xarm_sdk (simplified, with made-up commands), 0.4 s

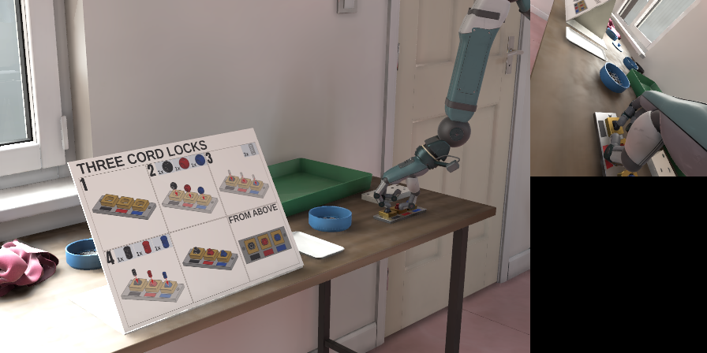R 550 60 19, 10 -2 -99, 99 13 10, 8, tips 18 30 106, 18 63 108, 6 43 74. Base. Camera 551 1752 563, 18 -95 -27, -98 -18 0
arm.set_servo_cartesian([550.4, 60.2, 19.2, 174.4, 2.0, 97.6])
arm.set_gripper_position(72)
arm.move_thumb(17.9, 30.1, 106.1)
arm.move_index(17.8, 63.2, 107.6)
arm.move_middle(6.2, 43.3, 74.1)
base.move(0.0, 0.0, 0.0)

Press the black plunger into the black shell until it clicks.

arm.set_servo_cartesian([550.7, 59.5, 16.9, 176.9, 2.0, 97.6])
arm.set_gripper_position(117)
arm.move_thumb(17.9, 29.9, 106.4)
arm.move_index(15.9, 72.4, 113.2)
arm.move_middle(6.2, 43.3, 73.4)
